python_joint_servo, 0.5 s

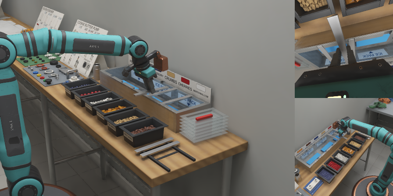R joints -50 -7 107 3 60 -11, 438 462 131, 18 28 -94, -86 51 -1, 19. Camera 1153 -1058 782, -40 83 -38, 90 43 -1
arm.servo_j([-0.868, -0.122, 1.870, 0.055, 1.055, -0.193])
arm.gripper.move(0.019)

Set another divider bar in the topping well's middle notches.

arm.servo_j([-1.096, -0.028, 1.784, -0.025, 1.039, 0.065])
arm.gripper.move(0.010)
